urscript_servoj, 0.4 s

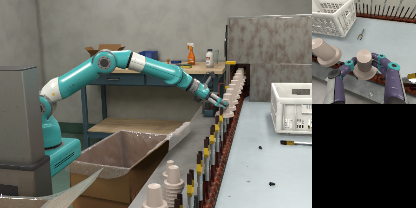R joints 71 51 59 -4 14 87, 284 -664 301, 27 -80 -53, -95 -32 0, 27, tips 0 -20 122, 10 20 123, -10 22 123. Torso joints 550. Camera -1197 -815 635, 94 27 -22, 27 -96 -3
servoj([1.2441, 0.8925, 1.0340, -0.0724, 0.2357, 1.5231])
rq_move(190)
set_thumb([0.000, -0.020, 0.122])
set_index([0.010, 0.020, 0.123])
set_middle([-0.010, 0.022, 0.123])
set_torso([0.550])

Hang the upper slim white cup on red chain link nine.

servoj([1.2437, 0.8821, 1.0528, -0.0720, 0.2259, 1.5279])
rq_move(226)
set_thumb([0.000, -0.017, 0.121])
set_index([0.010, 0.018, 0.122])
set_middle([-0.010, 0.020, 0.122])
